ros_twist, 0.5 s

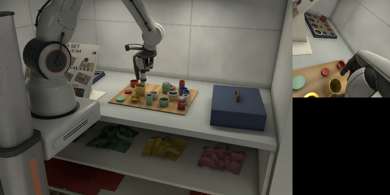R 605 -77 95, 3 2 -100, 76 64 3, 41, tips 21 23 177, 21 110 178, 9 61 105, -14 57 94, -30 55 84. Base. Camera -620 -633 580, 84 36 -40, 39 -92 0

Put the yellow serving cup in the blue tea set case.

twist: {linear: {x: 0.000, y: 0.002, z: -0.041}, angular: {x: 0.00, y: 0.00, z: 0.00}}
gripper: {position: 0.041}
thumb: {thumb_x: 0.000, thumb_y: 0.000, thumb_z: 0.000}
index: {index_x: 0.000, index_y: 0.000, index_z: 0.000}
middle: {middle_x: 0.000, middle_y: 0.000, middle_z: 0.000}
ring: {ring_x: 0.000, ring_y: 0.000, ring_z: 0.000}
little: {little_x: 0.000, little_y: 0.000, little_z: 0.000}
cmd_vel: {linear: {x: 0.000, y: 0.000}, angular: {z: 0.000}}
